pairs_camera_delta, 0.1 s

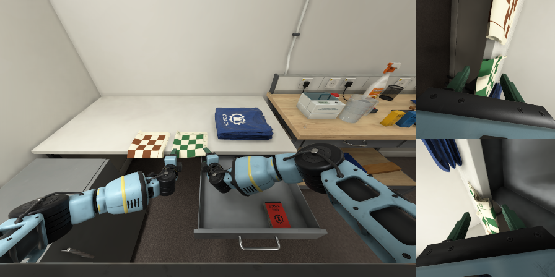R -12 93 715, -30 -33 89, 0 94 35, 70. L -171 98 722, -6 -34 94, 1 -94 -34, 69. Base. Head 0 42. Camera 1415, 0 -74 -67

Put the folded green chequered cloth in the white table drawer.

R: position x=+0 y=-1 z=+1 | L: position x=+0 y=+0 z=+1 | base forward=+0 left=+0 turn_left=+0.0 | head pan=-0.1 tilt=+0.0
